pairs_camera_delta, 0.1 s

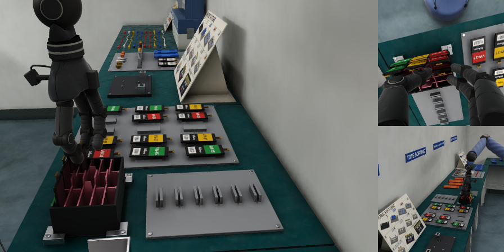R -204 40 722, 5 91 41, 19 -42 89, 37, tips 0 -31 176, 15 31 178, -15 26 177. Camera 416, 0 -92 -39

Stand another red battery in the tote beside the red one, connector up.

position x=+0 y=+4 z=+2 rotation rx=+0.1 ry=+0.0 rz=+0.0 grip=-15 thumb thumb_x=+0 thumb_y=+5 thumb_z=-1 index index_x=+0 index_y=-7 index_z=-2 middle middle_x=+0 middle_y=+1 middle_z=+0
